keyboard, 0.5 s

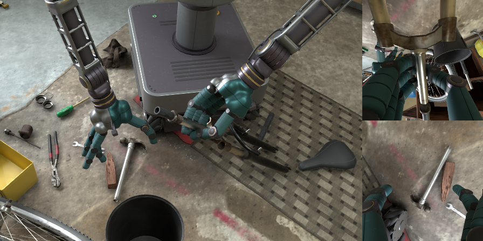R -127 1266 918, 31 94 -16, -92 25 -29, 181, tips 0 -107 232, 37 164 206, 0 103 234, -37 164 206. L 115 1001 801, -61 74 -30, 34 -10 -94, 0, tips 0 10 230, 37 -6 235, 0 -12 235, -37 -1 232. Camera 1402, 5 76 65, 100 -7 0

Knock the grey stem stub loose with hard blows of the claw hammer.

R> d1 f6 w10 i1 e5 j3 x35 thumb 0 10 -1 middle 0 -20 0 L> thumb 0 -1 -1
